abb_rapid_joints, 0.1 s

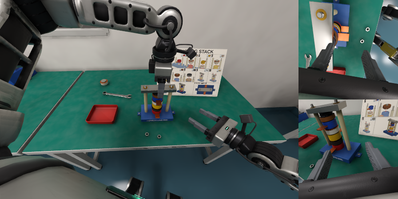R joints 26 65 -61 122 -124 -2 -3, 413 -97 134, 57 80 -18, 82 -58 0, 68. L joints 116 26 -107 101 -68 81 -8, 417 72 237, 0 -1 -100, -98 -21 0, 58. Torso joints 415. Base. Head 17 46. Camera 117 25 490, 66 21 -72, 30 -95 0
T_ROB_R: MoveAbsJ [26.4,64.7,-61.2,122.3,-123.9,-2.3,-3.1], vmax, fine, tool0;
T_ROB_R: g_MoveTo 68.0;
T_ROB_L: MoveAbsJ [115.5,25.9,-106.9,100.9,-68.2,80.8,-8.2], vmax, fine, tool0;
T_ROB_L: g_MoveTo 57.9;
Set_torso [415.4];
Set_base [0.0,0.0,0.0];
Set_head [17.5,45.9];

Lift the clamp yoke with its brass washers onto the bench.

T_ROB_R: MoveAbsJ [26.3,64.7,-61.1,122.3,-123.9,-2.2,-3.1], vmax, fine, tool0;
T_ROB_L: MoveAbsJ [112.4,25.3,-108.7,91.8,-69.7,80.9,-9.5], vmax, fine, tool0;
Set_head [17.3,45.7];
